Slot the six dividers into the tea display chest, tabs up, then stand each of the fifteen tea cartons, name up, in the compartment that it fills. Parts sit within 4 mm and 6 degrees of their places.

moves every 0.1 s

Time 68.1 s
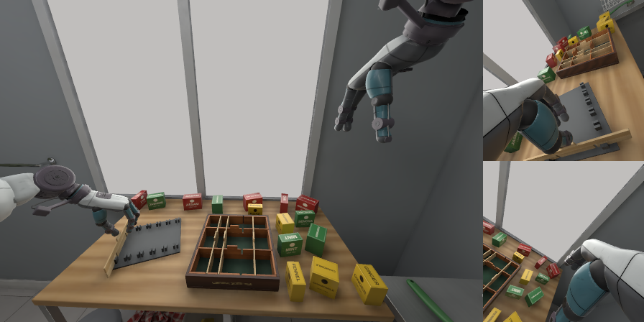C520 R567514342500600500504500600119t521486652i530630654m506630655e636467224 L389611367505600503411506455020t522463653i530422654m505422655e332546249 E502520

L483503500499516500500
L492501500499508500500
L497500500
hold
L500500500499500501500
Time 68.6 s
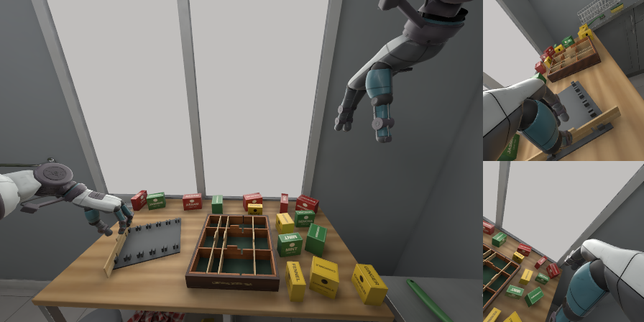C520 R567514342500600500504500600119t521486652i530630654m506630655e636467224 L384612367506600502405507469020t522463653i530422654m505422655e333546253 E502520

hold
hold
L500506500t499497500i500502500m500503499
L500511500t499494500i500505500m500506499
L500515500
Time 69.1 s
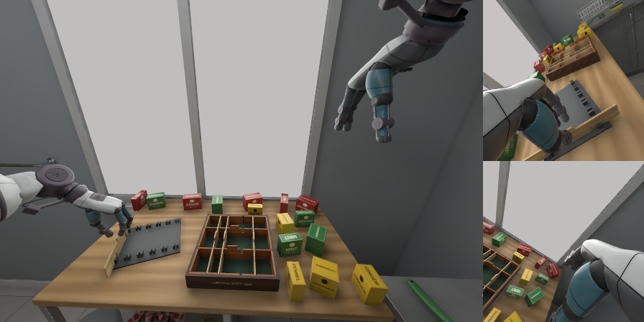C520 R567514342500600500504500600119t521486652i530630654m506630655e636467224 L384614367505600501405506469015t521460653i530424655m505425654e333547253 E502520

L500515501t500495500i500505500m500505500
L499511501t500495500i500505500m500504500
L500505500t500495500i500505500m500505500
L500501500t500495500i500505500m500505500
Lt500499500i500505500m500502500
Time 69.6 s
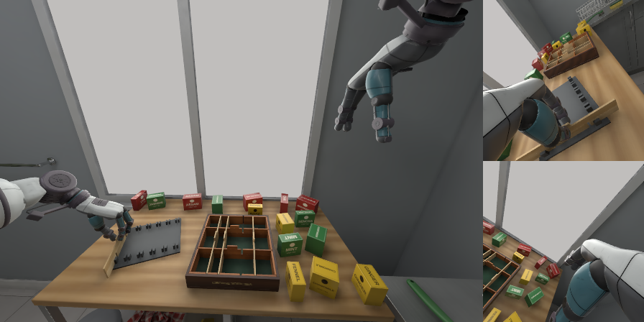C520 R567514342500600500504500600119t521486652i530630654m506630655e636467223 L384619367506600501405506469002t521454654i530431655m505432655e334548254 E502520

Lt501495498i500503499
L500500500t501489496i499505497m501502498
L500495500t502484494i499507496m501503497
L500486500t502486495
L500470500i500509497m500505498e499492496
